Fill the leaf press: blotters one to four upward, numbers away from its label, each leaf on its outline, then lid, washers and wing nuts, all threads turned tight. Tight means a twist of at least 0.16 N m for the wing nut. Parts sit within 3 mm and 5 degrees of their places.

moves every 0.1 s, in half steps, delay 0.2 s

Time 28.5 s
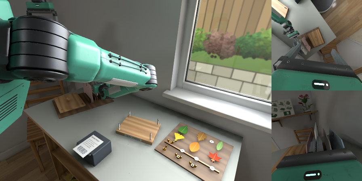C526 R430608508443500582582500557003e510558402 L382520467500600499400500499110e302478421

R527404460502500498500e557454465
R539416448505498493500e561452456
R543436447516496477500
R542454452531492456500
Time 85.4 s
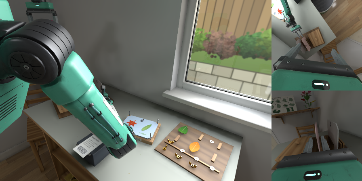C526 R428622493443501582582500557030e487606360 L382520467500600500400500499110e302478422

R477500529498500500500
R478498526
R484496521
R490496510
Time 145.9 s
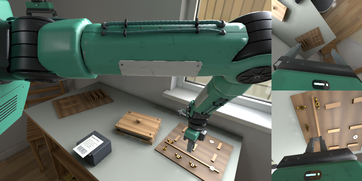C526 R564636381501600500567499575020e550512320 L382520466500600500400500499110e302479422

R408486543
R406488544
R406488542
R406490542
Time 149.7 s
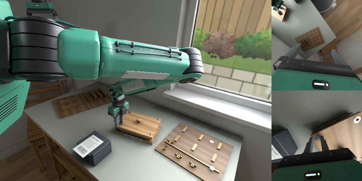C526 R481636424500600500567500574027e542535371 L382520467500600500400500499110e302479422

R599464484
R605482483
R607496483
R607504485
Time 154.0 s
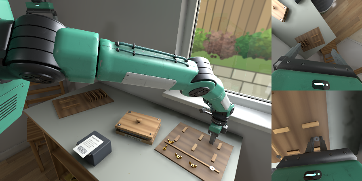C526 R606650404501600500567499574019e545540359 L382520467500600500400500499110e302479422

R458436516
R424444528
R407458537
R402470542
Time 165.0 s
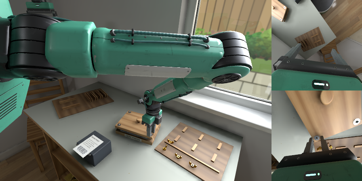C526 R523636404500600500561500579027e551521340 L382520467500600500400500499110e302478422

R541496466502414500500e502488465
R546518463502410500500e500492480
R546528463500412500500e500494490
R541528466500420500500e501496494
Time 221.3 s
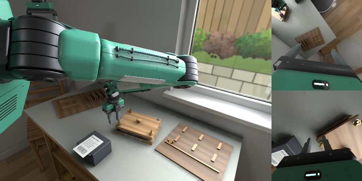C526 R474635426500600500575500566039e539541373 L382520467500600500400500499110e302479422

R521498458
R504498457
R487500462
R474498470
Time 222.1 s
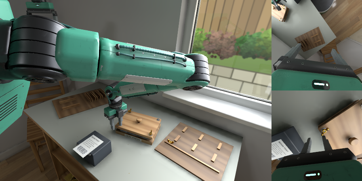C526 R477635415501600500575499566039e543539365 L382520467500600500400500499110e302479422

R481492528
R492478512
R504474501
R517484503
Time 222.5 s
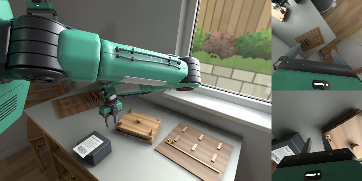C526 R470634419500600500575500566039e540542371 L382520467500600500400500499110e302479422

R531496515
R545502526
R541502523
hold
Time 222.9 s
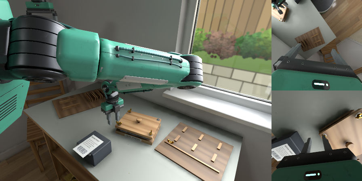C526 R474631421500600500575500566039e541540369 L382520466500600500400500499110e302479422

R502498500
hold
hold
hold
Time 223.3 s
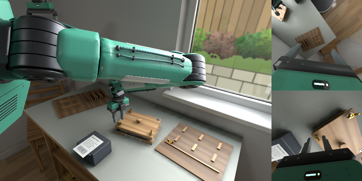C526 R480632425500600500575500566039e542539368 L382520467500600500400500499110e302479422

hold
R500510498500492500500e496500511
R498520498500484500500
R498522498500482500500
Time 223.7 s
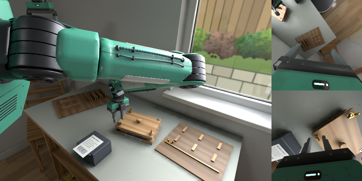C526 R480632425500600500575500566039e542539368 L382520467500600500400500499110e302479422

R497520496500482500473
R498512498
hold
hold
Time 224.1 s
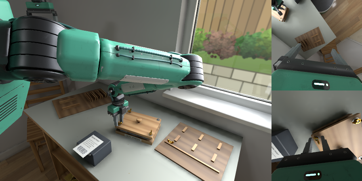C526 R480637424500600500565500576020e541540369 L382520467500600500400500499110e302479422

R500498498500506500497
R500498498500536500500
R500498498500570500496
R498498498500584500509
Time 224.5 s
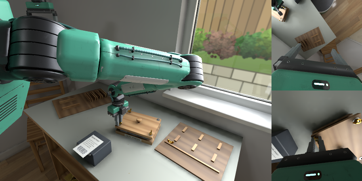C526 R480637425500600500569500572013e541540369 L382520467500600500400500499110e302479422

R498498498500586498500
R498498498500588500500e498504500
R498498498500588500500
R497498496500588500500
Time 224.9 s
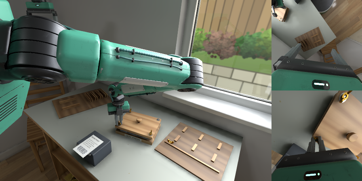C526 R480637425500600500598500517013e541542368 L382520467500600500400500499110e302479422

R497496496500582500500
R497496496500552500500
R498498498500520500505
hold
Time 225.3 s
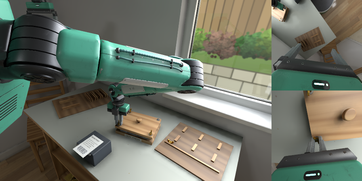C526 R480637425500600500591500459016e541543367 L382520467500600499400500499110e302479422

hold
hold
hold
R498498498500506500514
hold
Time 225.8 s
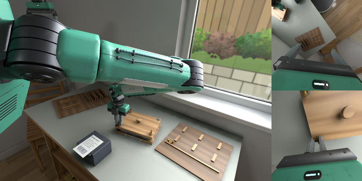C526 R480637425500600500590500457017e541543367 L382520467500600500400500499110e302479422

hold
hold
hold
hold
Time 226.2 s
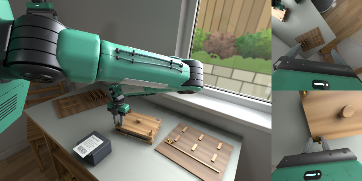C526 R480637425500600500589500455031e541543367 L382520467500600500400500499110e302479422

R497470496500488500500
R499442496500476500495
R511420494500464500500
R528414489500456500495
R557430479500452500500
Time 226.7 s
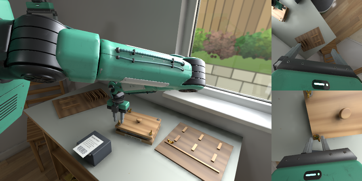C526 R480631424500600500593500463027e542540366 L382520467500600500400500499110e302479422

R580458473500452500497
R594482469500454500500
R598498468500454500497
R598510468500454500500
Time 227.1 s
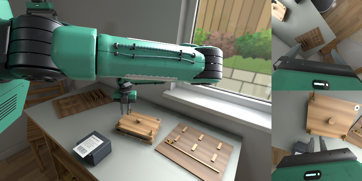C526 R492617421500600500600500497019e548529354 L382520467500600500400500499110e302479422

R596516468500454500497
R594524469500454500500
R592530469500454498500
R592536469502454498500
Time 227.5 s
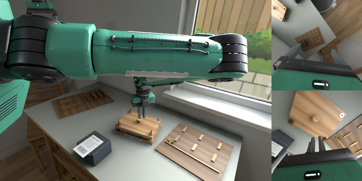C526 R514619414500600500595500531013e551521340 L382520467500600500400500499110e302479422

R590542469502454500500
R584548470500454500500
R579550473500456500500
R561544479500464500500
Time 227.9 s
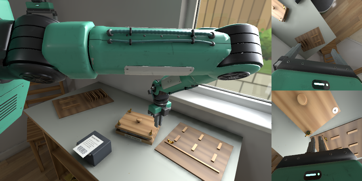C526 R534627407500600501578500562013e551516334 L382520467500600500400500499110e302479422

R542532484502474498500
R521516490502484498500
hold
hold
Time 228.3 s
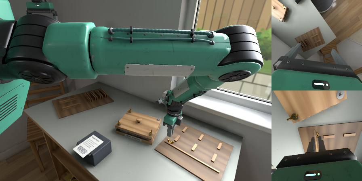C526 R549637403500600501559499581013e551518335 L382520467500600500400500499110e302479422

hold
hold
R498518500
R498536500
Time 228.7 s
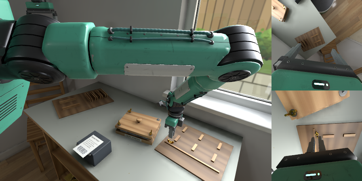C526 R550638402501600501557499583013e551518335 L382520467500600500400500499110e302479422

R498536498
R500526498500502500500
R497520496
R497516496
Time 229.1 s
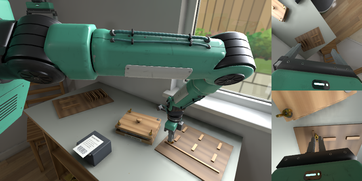C526 R550645402501600501557499582013e551521338 L382520467500600500400500499110e302479422

hold
hold
R498498498500500500487
hold
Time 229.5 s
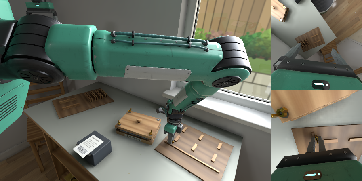C526 R550648402501600501557499582013e550523340 L382520467500600500400500499110e302479422

hold
hold
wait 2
R496470503500494500500
R494444511500484500500
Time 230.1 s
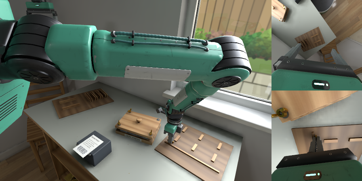C526 R550648402501600500557499582003e550523340 L382520467500600500400500499110e302479422

R484434535500456500500
R475438562500430500500
R468446581500416500500
R464458590500412500500
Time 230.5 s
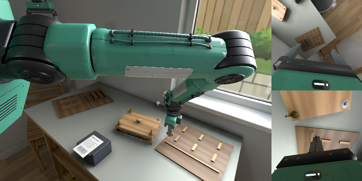C526 R548637408501600501536499593003e551520337 L382520466500600500400500499110e302479422

R464466590500416500500e492528558
R467472585502422500500
R474478568502438500500
R479490542500456498500
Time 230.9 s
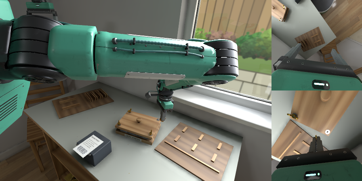C526 R540628428500600500473500596003e550525346 L382520467500600500400500499110e302479422

R490492522502478498500
R497496505502494500500
hold
R497498496500500500500
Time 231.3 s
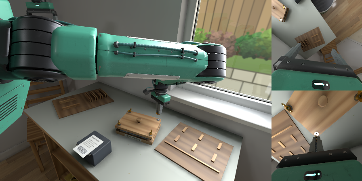C526 R537626437501600501448500585003e548529354 L382520467500600500400500499110e302479422

hold
hold
hold
hold
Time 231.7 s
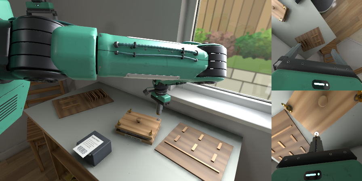C526 R537627437501600501447500585003e548529354 L382520467500600500400500499110e302479422

R499516496
R499532496
R497532496
R498522498
R498514498
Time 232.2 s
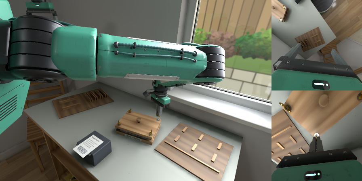C526 R537630436500600501447500585003e548530355 L382520466500600500400500499110e302479422

R498508498500508500500
R498502498500548500500
R498502498500590500500
R498502498500608500500
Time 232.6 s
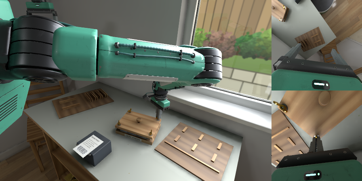C526 R537634436500600500450500586003e547532356 L382520467500600500400500499110e302479422

R498502498500610500500
R497502496500612500500e498500511
R497502496500612500500
R497504496500612500500
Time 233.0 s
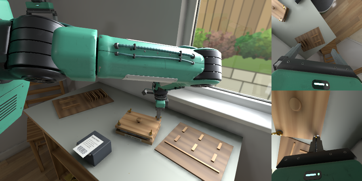C526 R537634436500600500521500598003e547532356 L382520467500600500400500499110e302479422

R497504496500612500500
R497504496500612500500
R497504496500612500500
R497504496500614500500
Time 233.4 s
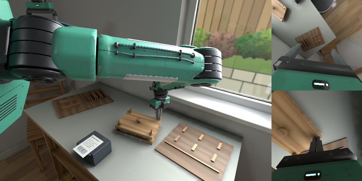C526 R537634436500600501587499549003e547532356 L382520467500600500400500499110e302479422

R497504496498606500500
R497504496500566500500
R497504496500524500500
hold
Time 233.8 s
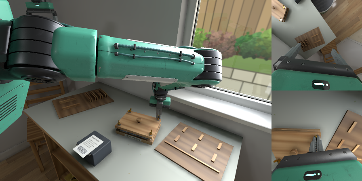C526 R537634436500600501595500470003e547532356 L382520467500600500400500499110e302479422

hold
R497504496500500500536
hold
hold
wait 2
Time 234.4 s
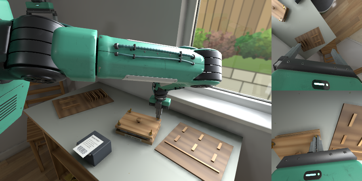C526 R537634436500600501592500460003e547532356 L382520467500600500400500499110e302479422

hold
hold
hold
R505492505
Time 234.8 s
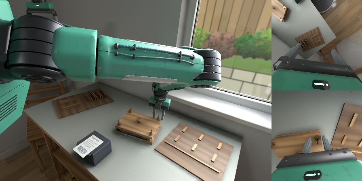C526 R537635436500600501592500460039e547533356 L382520467500600500400500499110e302479422

R520486519
R531488523
R537494514
R534496498
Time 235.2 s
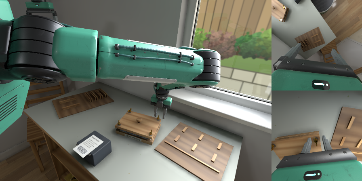C526 R540634439500600501592500460039e547533357 L382520466500600500400500499110e302479422

R529498480
R522498465
R510498455
R492498455
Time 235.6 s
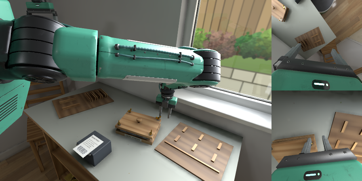C526 R547634438500600501592500460039e547533357 L382520467500600500400500499110e302479422

R480496457
R468498467
R460498483
R459498499
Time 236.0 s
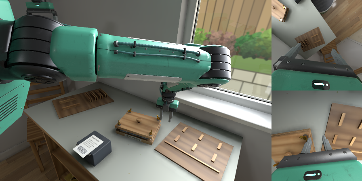C526 R546634429501600501592500460039e549529350 L382520467500600500400500499110e302479422

R466498514
R472496527
R485496539e490514536
R502496542
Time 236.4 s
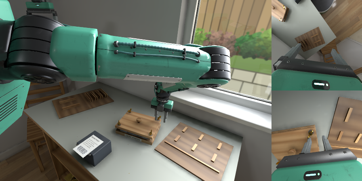C526 R538634430501600501592500460039e549530350 L382520467500600500400500499110e302479422

R517498540
R530498529
R535498514
R536498497
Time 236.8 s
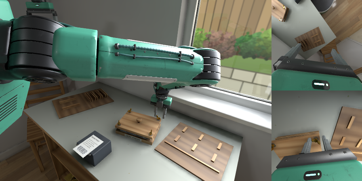C526 R540634439500600500592500460039e547532357 L382520467500600500400500499110e302479422

R531498482
R523498467
R512496457
R496496454
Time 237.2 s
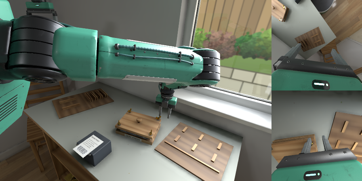C526 R547634438500600501592500460039e547533357 L382520467500600500400500499110e302479422

R480498457
R467498465
R462496479
R460498495
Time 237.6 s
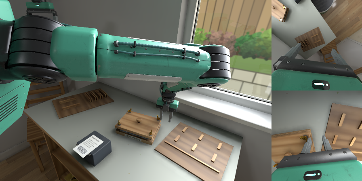C526 R546634429501600501592500460039e549529351 L382520467500600500400500499110e302479422

R464498513
R472498527
R484498537
R499498541
